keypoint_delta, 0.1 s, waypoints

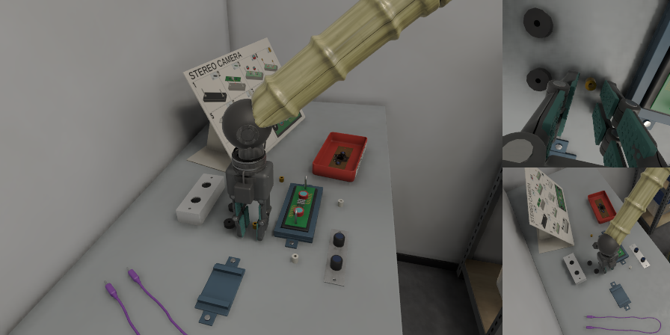R -20 475 521, 0 100 0, 96 0 -29, 29. Camera 498, -3 54 84, 100 5 0

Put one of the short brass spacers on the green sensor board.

R500503499501499501501499501
